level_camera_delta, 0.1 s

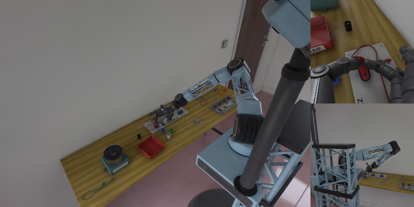R -42 995 1104, -75 61 -26, -32 2 95, 4, tips 0 -15 158, 30 94 177, 0 12 161, -30 94 176. Base. Camera 1051, -3 59 81, 100 5 0

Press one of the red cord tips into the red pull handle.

R500500499500500500496t500507496i500500500m500490494r500500500 B500500500
